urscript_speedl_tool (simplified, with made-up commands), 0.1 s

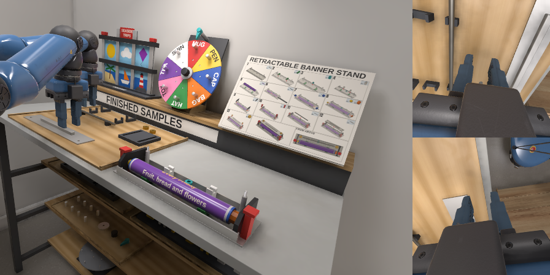R -369 240 675, 0 100 1, -52 0 -85, 30. L -428 239 921, 0 100 1, -54 1 -84, 27. Base. Camera 1258, 5 32 95, 99 -15 0

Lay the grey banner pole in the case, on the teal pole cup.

right: speedl(in_tool([0.000, 0.000, 0.000, 0.00, 0.00, 0.00]), a=5)
right: rq_move(175)
left: speedl(in_tool([0.000, 0.000, 0.000, 0.00, 0.00, 0.00]), a=5)
left: rq_move(183)
set_base([0.098, 0.103, 0.00])
